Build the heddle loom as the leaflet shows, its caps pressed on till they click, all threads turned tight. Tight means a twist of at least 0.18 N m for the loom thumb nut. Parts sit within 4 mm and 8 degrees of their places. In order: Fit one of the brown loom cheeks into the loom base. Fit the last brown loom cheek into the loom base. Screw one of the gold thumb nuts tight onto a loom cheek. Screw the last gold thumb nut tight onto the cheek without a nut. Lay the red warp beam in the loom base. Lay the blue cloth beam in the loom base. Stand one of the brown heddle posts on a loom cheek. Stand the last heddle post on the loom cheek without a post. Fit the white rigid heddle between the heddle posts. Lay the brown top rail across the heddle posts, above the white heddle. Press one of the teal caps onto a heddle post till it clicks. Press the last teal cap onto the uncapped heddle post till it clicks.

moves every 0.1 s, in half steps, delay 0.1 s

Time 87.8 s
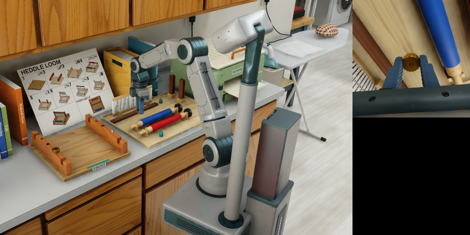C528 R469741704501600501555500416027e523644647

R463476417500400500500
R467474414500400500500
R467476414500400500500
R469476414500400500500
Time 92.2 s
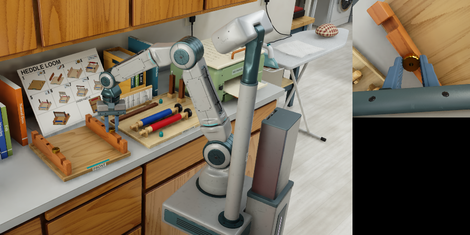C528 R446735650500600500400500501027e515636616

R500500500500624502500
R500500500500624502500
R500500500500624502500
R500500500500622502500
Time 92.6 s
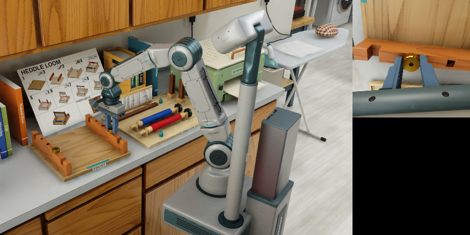C528 R446735650500600500437500578027e514636612

R500500500500622502500e497500490
R500500500500624502500
R500500500500618502500
R500500500500590502500
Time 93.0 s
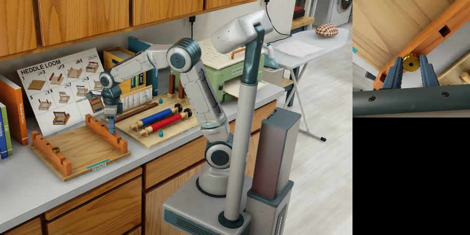C528 R446735650500600500518500598027e513636610

R500500500500558502500
R500502500500542500500e477508462
R502502500500538500500e460516433
R502502500500536500500e451524420
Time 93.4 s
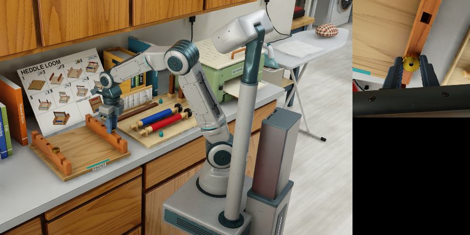C528 R446735650499600500552500585027e509638602

R502502500500536500500e449532422
R500500500500530500500e456532435
R500500500500516500500
hold
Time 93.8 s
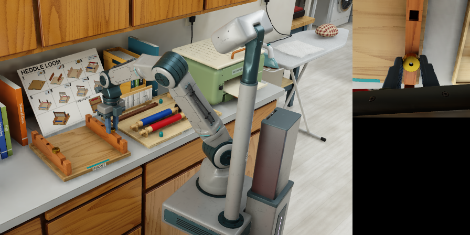C528 R446735649499600500568501573027e501643590

hold
R500500500500500500511
hold
hold
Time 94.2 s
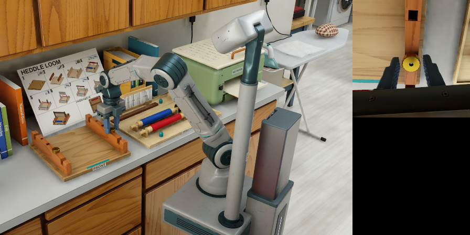C528 R446735649499600500568501573038e501643590

hold
R500500502500478500500e493506493
R500500502500432500500
R500500500502394500500
R502498502500378500500
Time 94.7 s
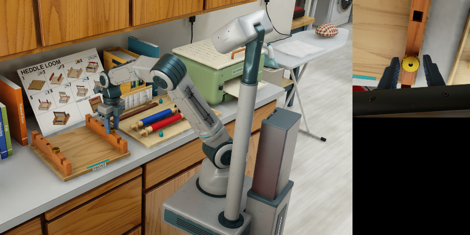C528 R446735649499600500543501590038e502642592

R502500500500376500500
R498500500500376500500
R500500500500378500500
R500498500500378500500
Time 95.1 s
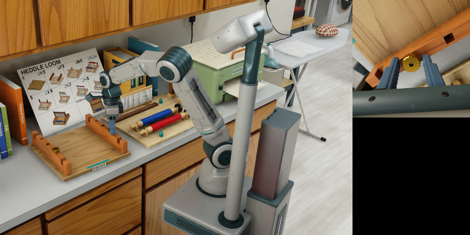C528 R446735650499600500458500591038e507639599

R500500500502376500500
R500500500502376500500
R500500500500378500500
R500500500500378500500
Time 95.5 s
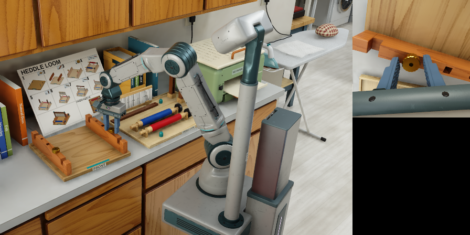C528 R446735650499600500403499525038e510637604

R500498500500376500500
R500500500500376498500
R500500500500376498500
R500500500500378500500e507498511
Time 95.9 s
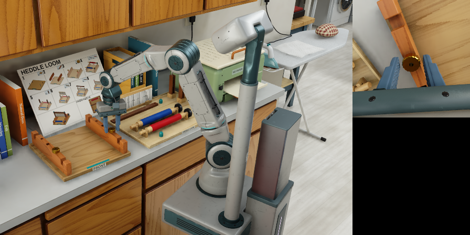C528 R446735650500600500419500442038e512636609

R502498500500378500500
R500500498500376500500
R500500500500376500500
R500500502500376500500
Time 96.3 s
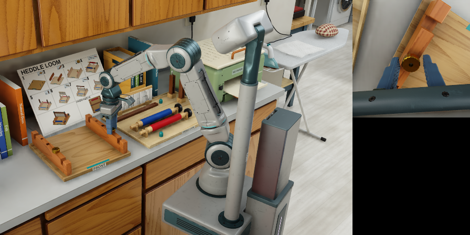C528 R446735649500600500493500400038e514636612

R502500500502376500500
R500500500500378500500
R500500500500378500500
R500500502500376500500
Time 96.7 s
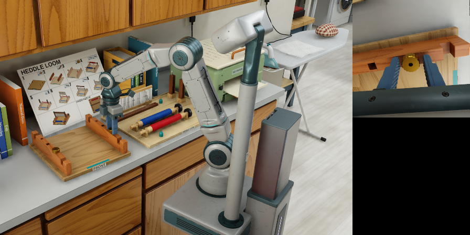C528 R446735650500600500572500431038e515636616

R500500500500376500500
R500500500500376500500e505500508
R500500500500378500500
R500500500502378500500
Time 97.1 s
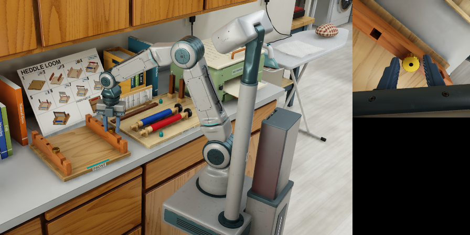C528 R446735650500600501599500512038e517636618

R502500502502392500500
R500500500500422500500
R500500500500450500500
R500500500500462500500
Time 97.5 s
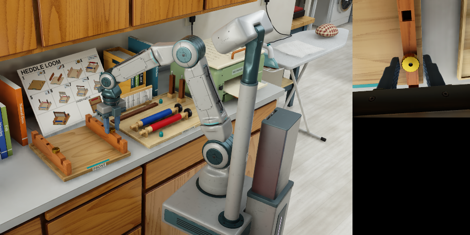C528 R446735650500600501570499571038e518636620

R500500500500464500500
R500500500500462500500
R500500500500464500463e508502523
R502500500500476500500
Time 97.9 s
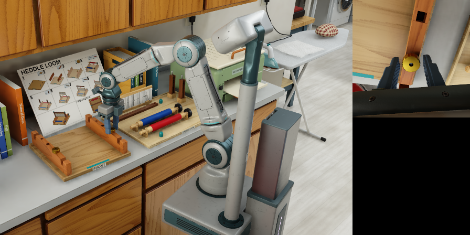C528 R446735650500600502549499587038e519636622

hold
hold
R500500500500506500500
R500500500498544500500
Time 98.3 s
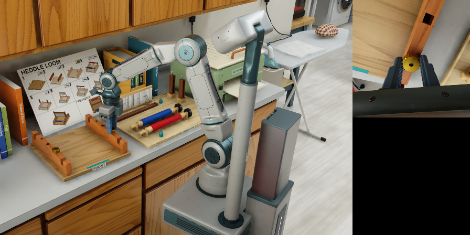C528 R446735650500600502542499591027e519636624

R500500500498590500500
R500500500500618500500
R500500500500624500500
R500500500500624500500
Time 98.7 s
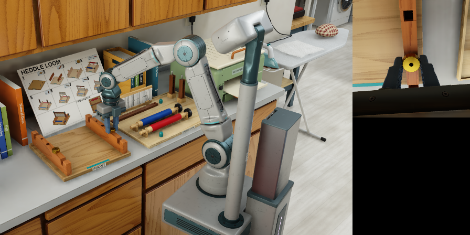C528 R446735650500600501588499548027e518636621

R502500500500624500500
R502500500500624502500
R502500500500624502500
R500498500500622502500
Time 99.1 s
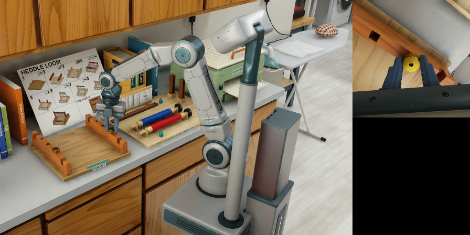C528 R446735650500600501593500463027e517636618

R500498500500622500500
R500498500500624500500
R500498500500624502500
R500498500500624502500
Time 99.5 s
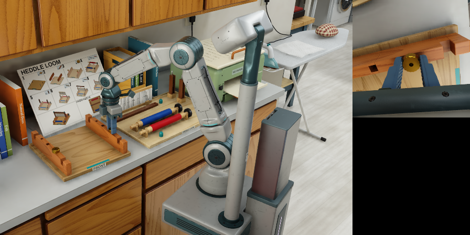C528 R446735650501600501531500405027e515636615

R500498500500624502500
R500498500500624500500
R500498500500624500500
R500498500500622502500
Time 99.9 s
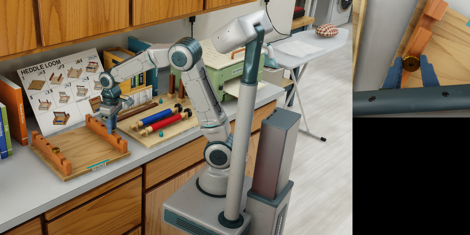C528 R446735650500600500446500416027e514636612

R500498500500622502500
R500498500500624500500
R500498500500624502500
R500498500500624502500
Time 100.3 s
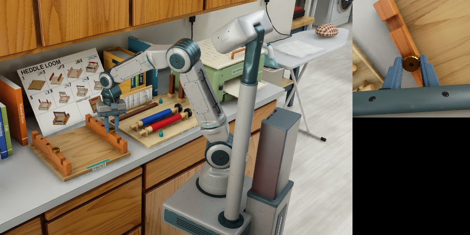C528 R446735650500600500401500488027e512636609

R500498500498624502500
R500498500500624502500
R500498502500624502500
R500498502500624500500
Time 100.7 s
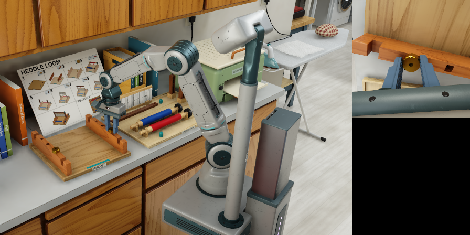C528 R446735650500600500427500569027e510637605

R500498502500624500500
R500498500500622502500
R500498500500620502500
R500498500500600500500
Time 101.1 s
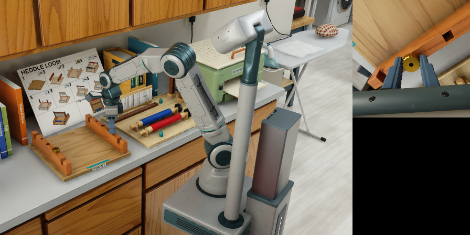C528 R446735650500600500506500600027e508638600

R500498500500576500500
R500498500500562500500e484510473
R502500502500558500500e465524447
R502498500500542500500e463526445
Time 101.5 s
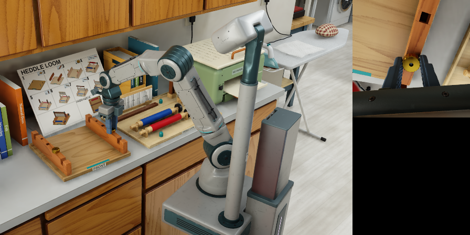C528 R446735649500600500558500582027e503641594

hold
R500498500500504500500
hold
R500498502500500500510
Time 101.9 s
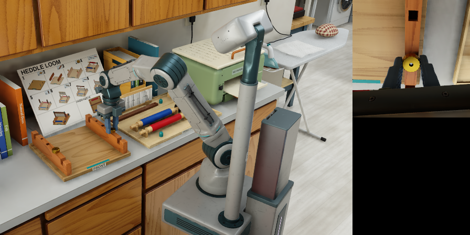C528 R446735649500600500568501573027e501643590

hold
hold
R502500500
R502500500500498500500
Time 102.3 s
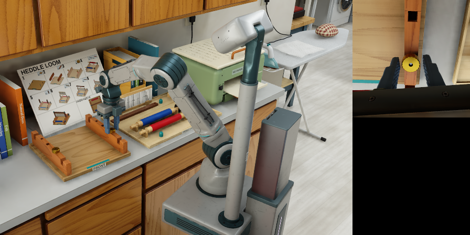C528 R446735650499600500568501573037e501643590

R500500500500464500500e497504492
R500500500500418500500
R500500498502388500500
R500498502500378500500
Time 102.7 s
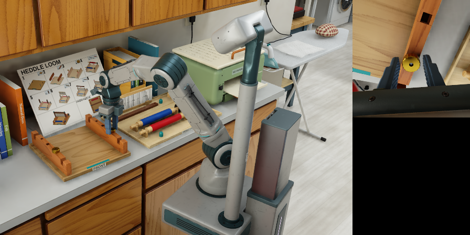C528 R446735649499600500527500596037e503642592

R500498500500376500500
R498500500500376500500
R500500500500376500500
R500500500500378500500
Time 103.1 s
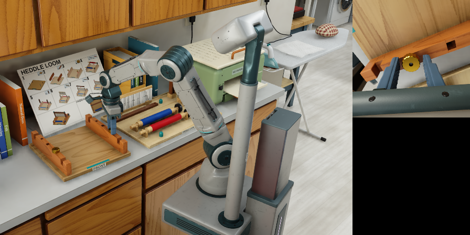C528 R446735650499600500443500582037e507639599

R500500500500378500500
R500498498500376500500
R502500500500376500500
R500500500500378500500
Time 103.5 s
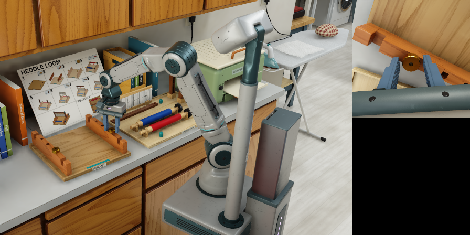C528 R446735650499600500400499508037e510637605

R500500500500378500500
R500500500500376500500
R500500500502376500500
R500500500502376500500
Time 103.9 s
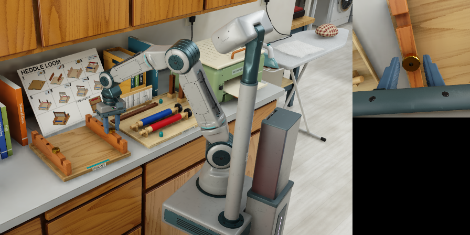C528 R446735650500600500430500428037e512636609

R500498500500378500500e505498512
R502500500500378498500
R500500500500376500500
R500500500500376500500
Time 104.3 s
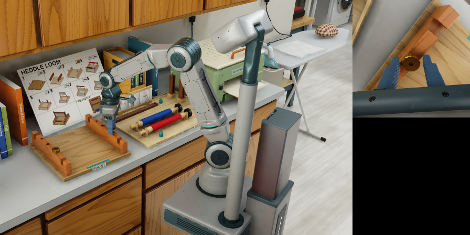C528 R446735649500600500511500401037e514636612

R502500502500376500500
R500500500502376500500
R500500500500378500500
R500500500500378500500
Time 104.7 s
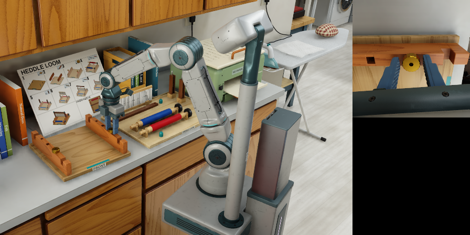C528 R446735650500600501583500445037e516636616

R500500500500376500500
R502500500502376500500e505500508
R502500500502376500500
R500500500500378500500
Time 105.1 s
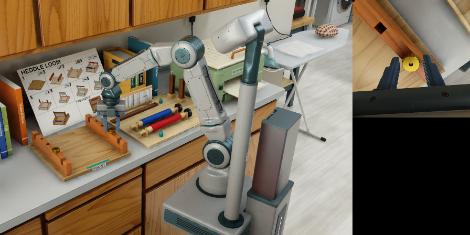C528 R446735650500600501596500529037e517636618

R500500502500402500500
R500500502500434500500
R500500500500454500500
R500500500500462500500
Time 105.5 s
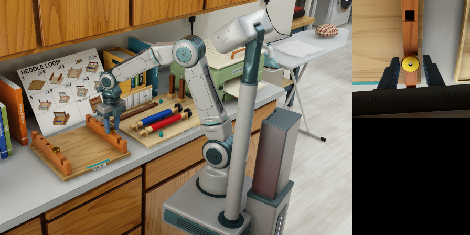C528 R446735650500600501566499575037e518636620

R500500502500464500500
R500500498500464500500
R500500500500468500463e510502523
R500500500500480500500
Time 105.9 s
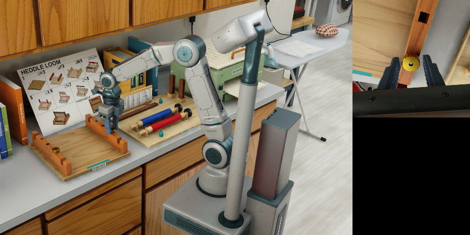C528 R446735650500600501545499589027e519636623

hold
hold
R500498502500516500500
R500498502500560500500
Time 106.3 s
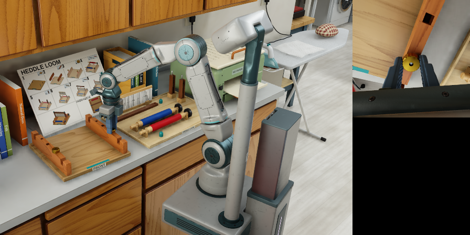C528 R446735650500600501545499589027e519636624

R500498502500600500500
R500498502500620500500
R500498502500624500500
R500498502500624500500
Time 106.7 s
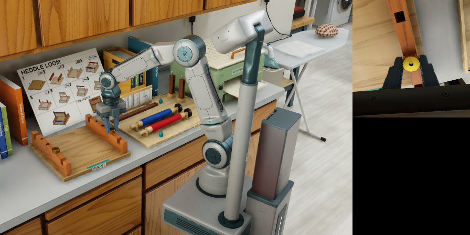C528 R446735650500600501595499532027e518636621

R500498502500624502500
R500498502500624502500
R500498500500624502500
R500498500500624502500
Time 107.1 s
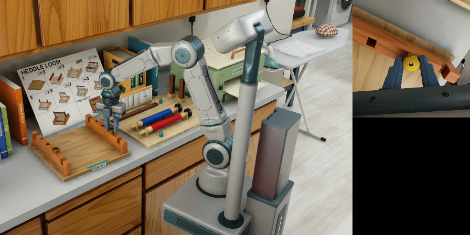C528 R446735650501600501585500447027e516636618

R500498500500624502500
R500498500500624502500
R500498502500624502500
R500498502500624502500
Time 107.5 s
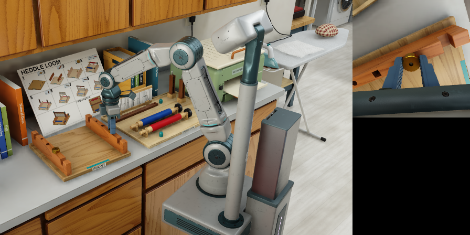C528 R446735650500600500513500401027e515636615

R500498502500624502500
R500498502500622500500
R500498500500622500500
R500498500500624500500
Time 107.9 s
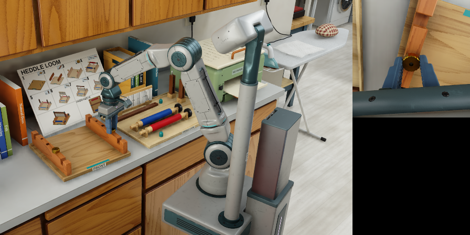C528 R446735650500600500433500426027e514636612

R500498500500624502500
R500498500500624502500
R500498500500624502500
R500498502500624502500
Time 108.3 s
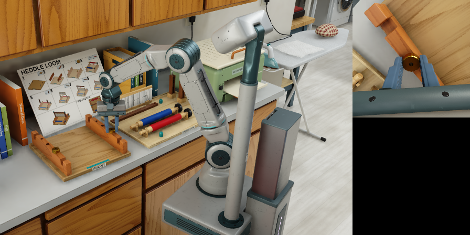C528 R446735650500600500400500505027e512636609

R500498502500624502500
R500498502500624502500
R500498502500622502500
R500498502500622502500
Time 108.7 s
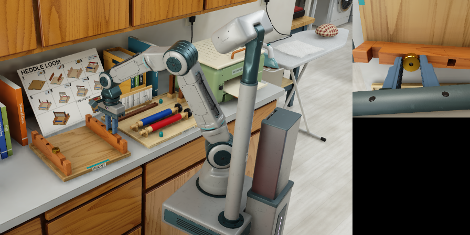C528 R446735650500600500440500580027e510637605

R500498502500624502500
R500498502500624502500
R500498502500616502500
R500498502500594500500
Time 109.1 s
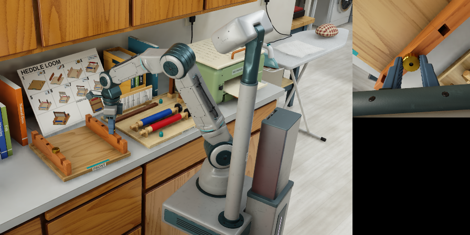C528 R446735649500600500522500598027e507638600

R500498500500572500500e488508477
R500498502500560500500e481514465
R502498502500554500500e463526443
R500498502500534500500e468524449
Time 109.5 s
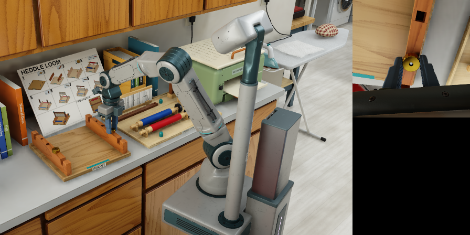C528 R446735649499600499564501577027e503641593

hold
R500496502502502500500
hold
hold
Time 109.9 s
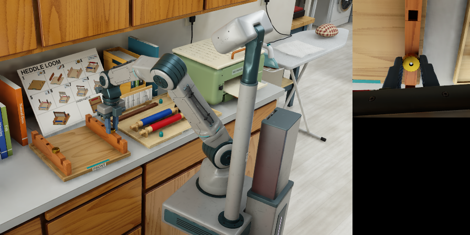C528 R446735649499600500569501573027e501643590

R500496502500498500511
hold
hold
hold
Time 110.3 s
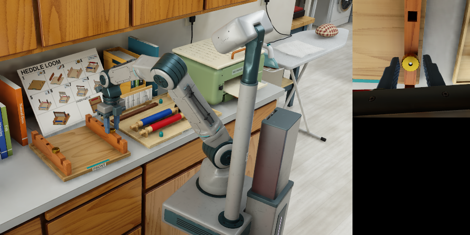C528 R446735650499600499568501573038e501643590

R502502498502492500500
R502502500502452500500e500500496
R500500500500406500500
R500500500500382498500
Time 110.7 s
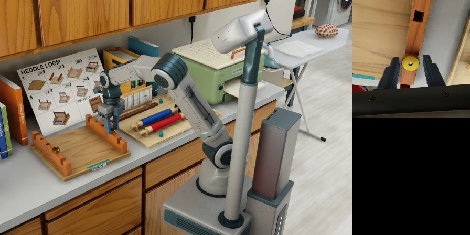C528 R446735649499600500541500591038e502642590

R500500502500378500500
R500500500500378500500
R500500500500376500500
R500498500500376500500
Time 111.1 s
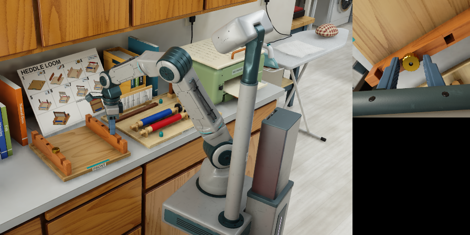C528 R446735650500600500456500590038e506639598

R500498500500376500500
R500500500500378500500
R500500500500378500500
R500500500500376500500
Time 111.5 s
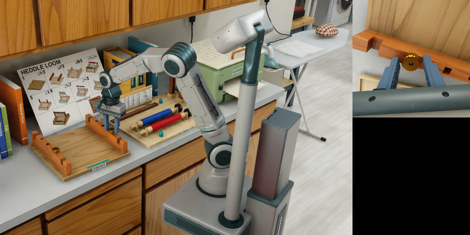C528 R446735650499600500403499524038e510637604

R500498500500376500500
R500500500500376500500
R500500500500378500500
R500500500500378500500
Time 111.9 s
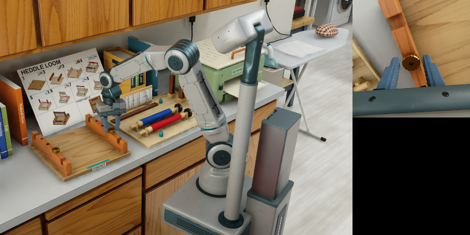C528 R446735650500600500420499440038e512636608

R500498500502376500500
R502500500502376500500e507498509
R502500500500376500500
R500500500500378498500
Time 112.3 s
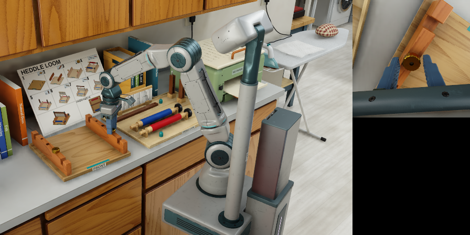C528 R446735649500600500496500400038e514636611

R500500502500378500500
R500500500500376500500
R502500500500376500500
R500500500502376500500
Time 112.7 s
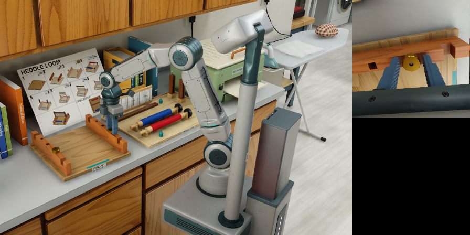C528 R446735650500600500574500433038e515636615

R500500500502376500500
R500500500500378500500
R500500500500378500500
R500500502500376500500e505500510
